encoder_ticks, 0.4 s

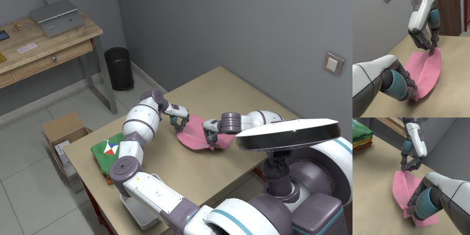R joints 57 49 -39 134 26 -99 65, 601 -208 100, 1 0 -100, 98 -21 1, 0, tips 20 46 153, 25 65 155, 5 62 154. L joints 104 11 -82 64 110 -71 -67, 773 -160 96, 0 -2 -100, 38 93 -1, 0, tips 20 -50 154, 31 -58 153, 6 -64 155. Torso joints 438. Base. Camera -140 536 1307, 57 -42 -70, -63 -77 -5
2698,2602,1609,3573,2348,921,2783,0,20,46,153,25,65,155,5,62,154,3227,2173,1117,2772,3296,1237,1291,0,20,-50,154,31,-58,153,6,-64,155,438,0,0,2048

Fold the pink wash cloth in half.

2698,2602,1609,3573,2348,921,2783,0,24,75,142,29,43,146,6,54,150,3228,2175,1119,2775,3296,1237,1294,0,25,-79,141,28,-42,146,7,-55,150,438,0,0,2048
